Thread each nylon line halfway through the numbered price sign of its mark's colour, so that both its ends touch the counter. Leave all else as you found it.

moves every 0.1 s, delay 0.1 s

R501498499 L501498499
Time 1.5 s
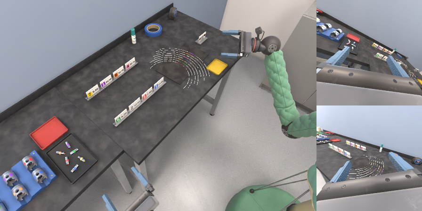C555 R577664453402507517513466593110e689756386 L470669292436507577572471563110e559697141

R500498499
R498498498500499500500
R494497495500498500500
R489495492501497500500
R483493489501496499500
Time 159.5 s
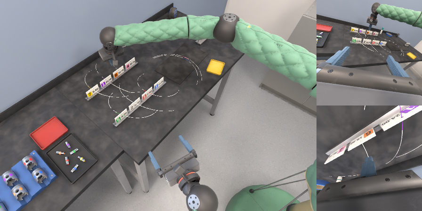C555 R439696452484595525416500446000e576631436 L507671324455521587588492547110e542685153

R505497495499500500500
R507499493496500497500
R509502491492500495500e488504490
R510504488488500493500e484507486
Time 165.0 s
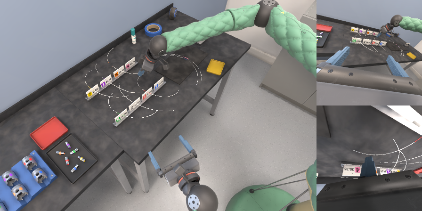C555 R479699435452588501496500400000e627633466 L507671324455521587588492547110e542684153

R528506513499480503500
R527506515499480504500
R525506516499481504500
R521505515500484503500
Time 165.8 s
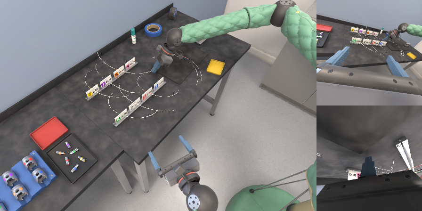C555 R493704445449584481535500406000e646636470 L507671324455521587588492547110e542684153

R501497499500500500540
R501498499500500500540
R501498499500500500539
hold
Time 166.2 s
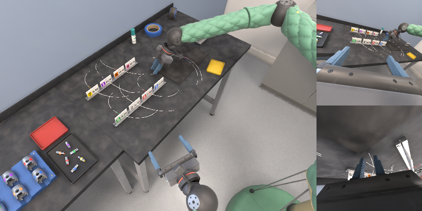C555 R493704445450584480535499406037e646636470 L507671324455521587588492547110e542684153

hold
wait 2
R502492499e493498499
R502483499500501500500e497494500
R504470499500503500500
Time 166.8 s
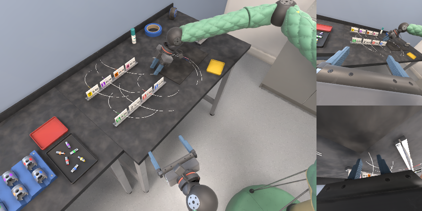C555 R494701445449584480535499406044e646634470 L507671324455521587588492547110e542684153

R506464499500505500465
R510464499499508499500
R514472499499512498500
R519484500498516498500
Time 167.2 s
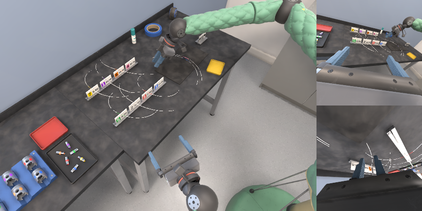C555 R497689446449585485524498403007e651632471 L507671324455521587588492547110e542684153

R521493499498518497500
R523499499498519497500
R523500499499520497500
R524500499499520497500
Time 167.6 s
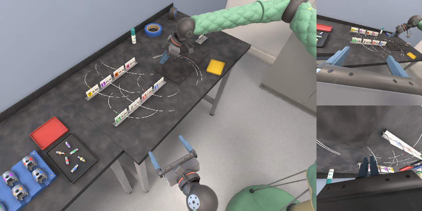C555 R506688446450586497497495400007e658632471 L507671324455521587588492547110e542684153

R524500499499519497500
R524500499498520497500
R524500500498520498500
R524500499498519498500
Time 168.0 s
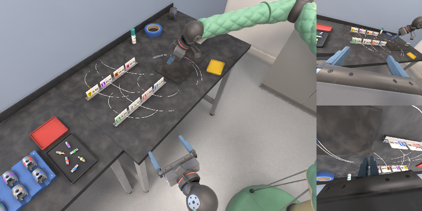C555 R516688446454588509469493405007e664632472 L507671324455521587588492547110e542684153

R525501499498520497500
R525500499498520497500
R525500499499520497500
R525500498499520497500
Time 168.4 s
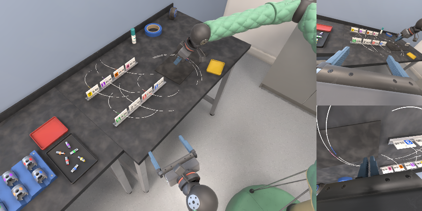C555 R526689446461590519443492418007e669632472 L507671324455521587588492547110e542684153

R525500498498520497500
R525500499498520497500
R525500499498520497500
R525500498498520497500
